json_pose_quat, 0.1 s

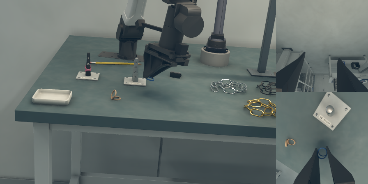R 373 -174 53, 7 -16 -99, -84 53 -14, 21. L 596 298 116, 46 4 -89, 4 100 7, 75. Camera 1444 -16 412, -92 -16 -36, -19 98 7
{"right": {"position": [0.373, -0.174, 0.053], "rotation": [0.009, 0.478, -0.874, 0.085], "gripper": 0.021}, "left": {"position": [0.596, 0.298, 0.116], "rotation": [0.238, 0.028, 0.970, 0.029], "gripper": 0.075}}

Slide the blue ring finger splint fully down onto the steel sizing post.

{"right": {"position": [0.366, -0.179, 0.061], "rotation": [0.020, 0.531, -0.840, 0.106], "gripper": 0.018}}
